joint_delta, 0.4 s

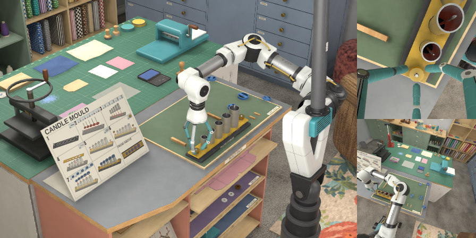R joints 114 2 -100 88 -73 82 89, 440 170 919, 0 0 -100, -100 10 0, 38, tips 0 -25 200, 22 13 199, -22 13 200. Torso joints 258. Base. Camera -684 1620 2275, 54 -64 -55, -76 -65 1

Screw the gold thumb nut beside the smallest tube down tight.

R493500494502493492502500t500499500i500500500m500500500 B500500500
